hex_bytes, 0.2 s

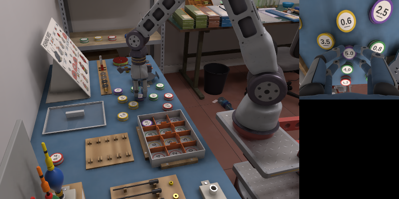R -46 555 909, 0 100 -1, -16 1 99, 19, tips 19 -17 147, 18 18 146, -18 18 146, -18 -16 147. Camera 583, 0 54 84, 100 0 0

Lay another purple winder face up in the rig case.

800802800800800801FED80082C7ED8007BE7EA8007B97EB80081C7F0
